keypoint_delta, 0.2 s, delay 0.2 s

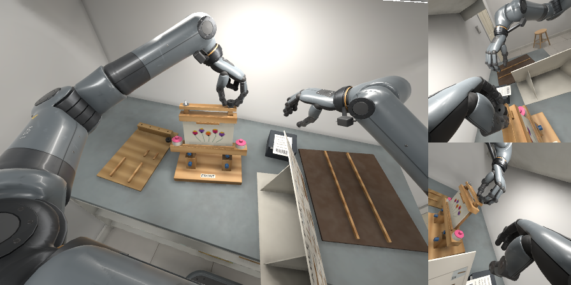R 258 388 443, -16 97 21, -57 -26 78, 34, tips 17 22 123, 26 72 125, 6 73 125, -15 72 121. L 54 357 487, -1 98 -18, -99 -3 -11, 23, tips 18 -27 123, 25 -67 124, 6 -68 125, -13 -41 58. Base. Head 17 49. Camera 685, 0 76 66, 100 0 0

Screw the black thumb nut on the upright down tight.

R499500499503501497498498504t500499500i500500500m500500500r500500500 L501500500512493458486508537t499506500i500495500m500496500r500501508
